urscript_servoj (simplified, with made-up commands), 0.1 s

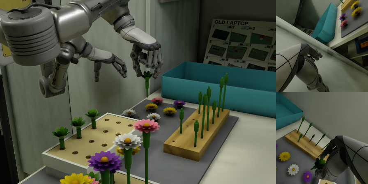R joints 71 48 -52 109 -131 101 -99, 615 -121 195, 2 1 -100, 96 -29 2, 22, tips 14 24 134, 17 75 135, 7 48 72, -11 46 63. L joints -1 7 -45 139 -51 -110 25, 396 207 71, 11 37 -92, -95 -24 -21, 104, tips 9 10 133, 25 -112 135, 6 -113 135, -11 -113 131. Torso joints 712. Base. Camera 769 -1013 459, -19 92 -34, 98 20 -1
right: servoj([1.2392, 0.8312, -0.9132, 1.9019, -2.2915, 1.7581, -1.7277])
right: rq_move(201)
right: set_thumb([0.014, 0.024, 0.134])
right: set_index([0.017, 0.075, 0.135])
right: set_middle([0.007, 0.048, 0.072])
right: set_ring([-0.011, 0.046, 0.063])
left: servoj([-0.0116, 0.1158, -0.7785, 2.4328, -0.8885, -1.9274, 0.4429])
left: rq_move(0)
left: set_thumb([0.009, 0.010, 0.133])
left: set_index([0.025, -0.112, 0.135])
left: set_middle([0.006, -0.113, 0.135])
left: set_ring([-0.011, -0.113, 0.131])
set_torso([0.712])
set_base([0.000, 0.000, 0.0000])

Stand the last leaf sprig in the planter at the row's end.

right: servoj([1.2336, 0.9529, -0.9310, 2.0541, -2.2081, 1.7708, -1.6542])
right: rq_move(238)
right: set_thumb([0.014, 0.029, 0.133])
right: set_index([0.016, 0.070, 0.135])
left: servoj([-0.0101, 0.1151, -0.7788, 2.4334, -0.8903, -1.9291, 0.4413])
set_base([0.000, 0.000, 0.0002])
